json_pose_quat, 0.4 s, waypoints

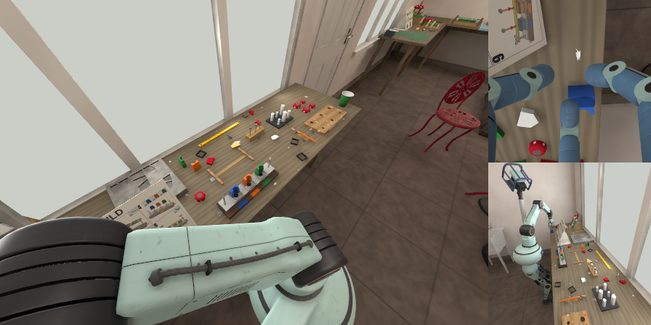R 254 548 135, 0 0 -100, -81 58 0, 30, tips 0 -23 147, 20 12 147, -20 11 147. Base. Camera 24 155 725, 44 -45 -78, -72 -70 0
{"arm": {"position": [0.254, 0.548, 0.135], "rotation": [0.001, -0.458, 0.889, 0.000], "gripper": 0.030, "thumb": [0.000, -0.023, 0.147], "index": [0.020, 0.012, 0.147], "middle": [-0.020, 0.011, 0.147]}, "base": [0.000, 0.000, 0.000]}

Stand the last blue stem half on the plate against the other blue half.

{"arm": {"position": [0.247, 0.630, 0.128], "rotation": [0.001, -0.479, 0.878, 0.000]}}
